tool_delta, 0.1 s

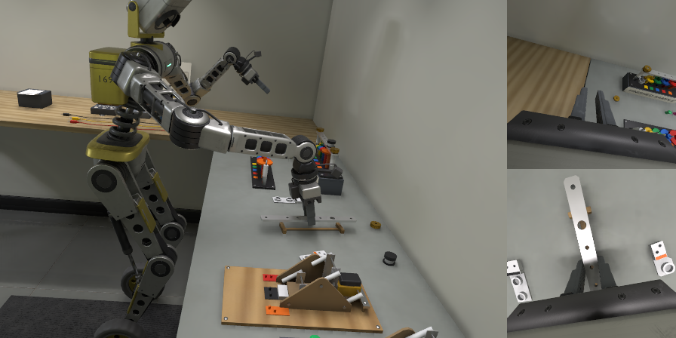R 209 496 913, 26 97 4, 15 0 -99, 24. L 87 282 1648, 78 62 5, 6 0 -100, 17. Base. Camera 535, 4 37 93, 99 -10 0

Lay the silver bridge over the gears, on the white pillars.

R487505479496500514477 L500500500 B500500500
